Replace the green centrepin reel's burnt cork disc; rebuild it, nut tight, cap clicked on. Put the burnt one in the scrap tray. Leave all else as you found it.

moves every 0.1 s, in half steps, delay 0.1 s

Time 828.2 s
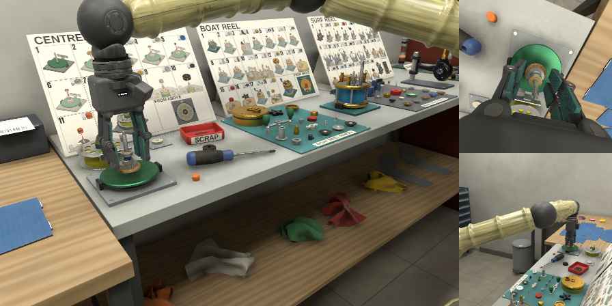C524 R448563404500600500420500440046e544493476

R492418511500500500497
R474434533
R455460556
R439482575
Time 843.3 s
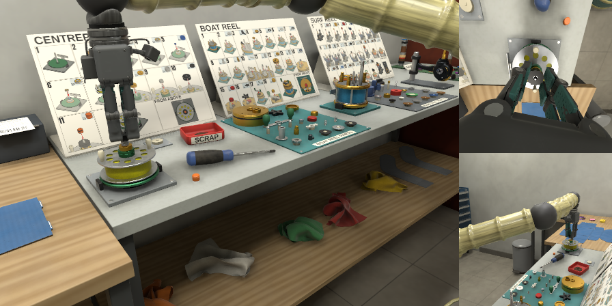C524 R449552404500600500535500406027e544494477

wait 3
R502498501500506500500
R503498502500542500500
R502498501500582500500
R500500503501598498500
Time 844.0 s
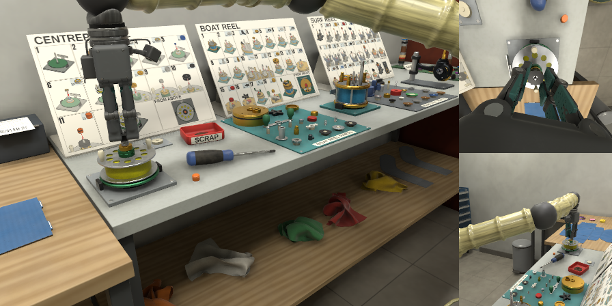C524 R449552404499600500522500403027e545493477

R500500503501602498500
R500500503500602500500
R500500503500602500500
R500500503501602498500
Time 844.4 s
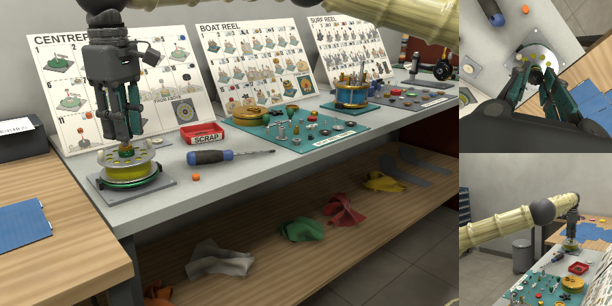C524 R449552404500600500449500414027e545490476

R500500503500602500500
R500500503500602500500
R500500503501604498500
R500500503501604498500
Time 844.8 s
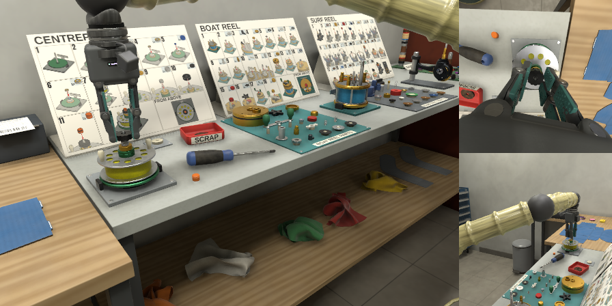C524 R449552404500600500404500474027e546486474

R500500503501606498500
R500500503501608498500
R500500503501608498500
R500500503501608498500
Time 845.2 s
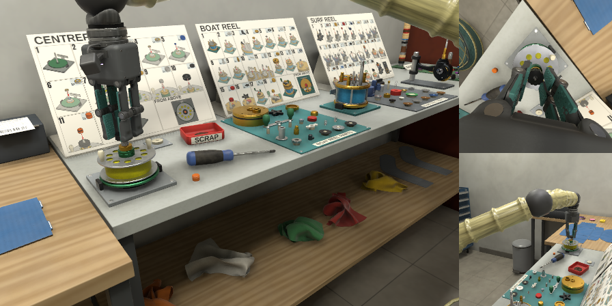C524 R449552404500600500414500551027e547481471

R500500503501608498500e507470480
R500500503501606498500
R500500503501606498500
R500500503500608500500
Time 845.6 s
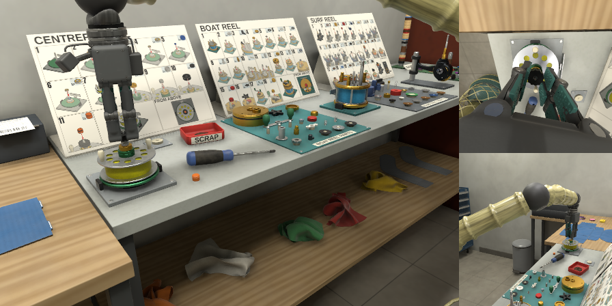C524 R448552404500600500478500598027e549475468

R500500503500608500500
R500500503501608498500e509466470
R499500502501608498500
R499500502502608501500
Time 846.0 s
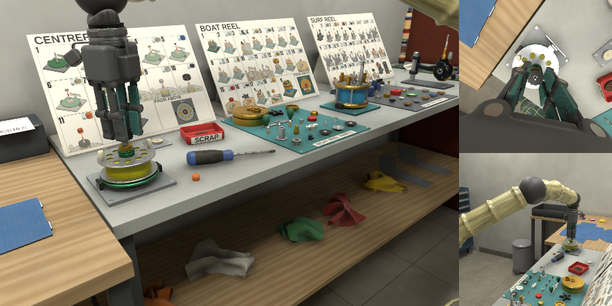C524 R448552404500600499556501583027e550468463

R499500502502608501500
R499500502501606498500
R499500502503606500500
R499500502503582500500
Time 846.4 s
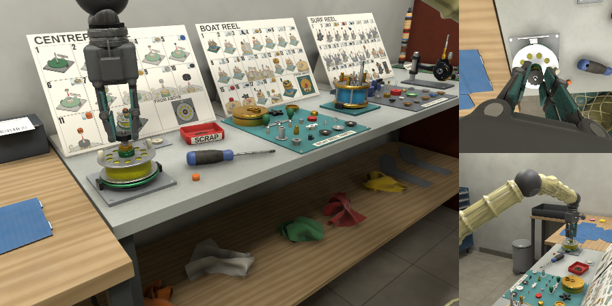C524 R449552404500600499599500516027e552462456

R499500502501540498500
R499500502500512500500
hold
hold
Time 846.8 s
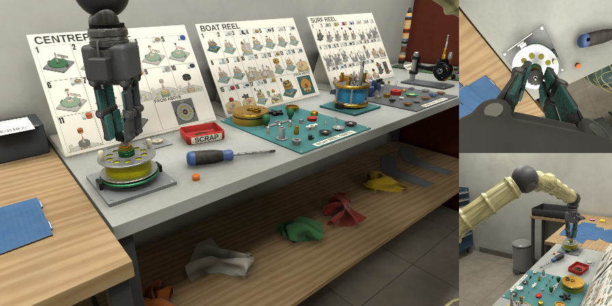C524 R449552404500600499598500479027e553459452

R500500500
hold
hold
hold
R500500500500500500512
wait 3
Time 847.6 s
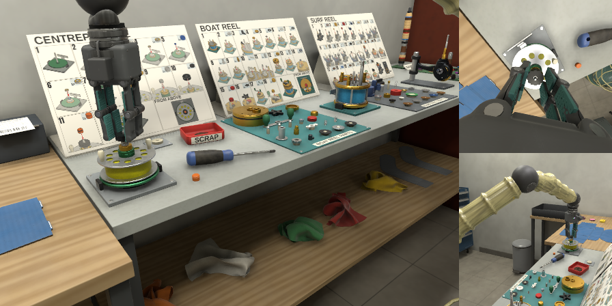C524 R449552404500600499598500479038e553459452

R500498500500482500500
R498500499500442500500
R497502500500408500500
R500502500500396500500
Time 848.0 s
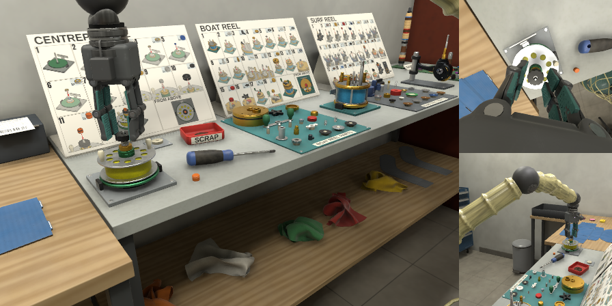C524 R448552404500600499600500499039e553460454

R500500500500394500500
R501500498500394500500
R500500500500394500500
R501502498500394500500e493526520
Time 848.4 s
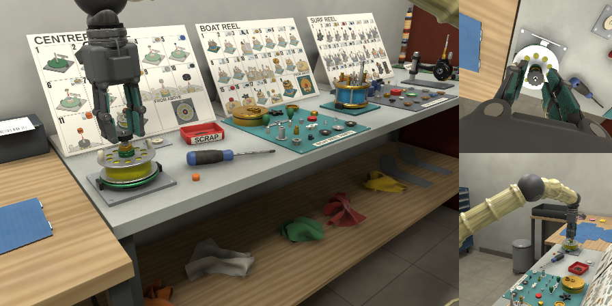C524 R448552404500600499570500571039e550468462

R501500498500394500500
R501500498500394500500
R500500500500394500500
R500500500500394500500
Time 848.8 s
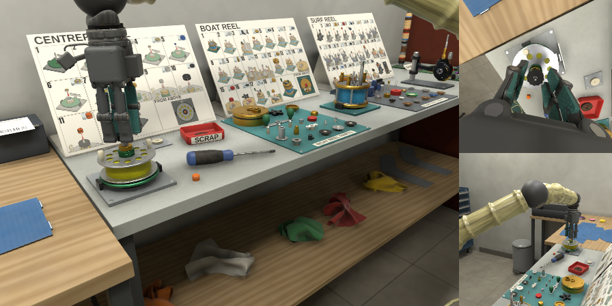C524 R448552404500600500496500600039e549474467

R501500498500394500500
R501500498500394500500
R500502500500396500500
R500502500500398500500
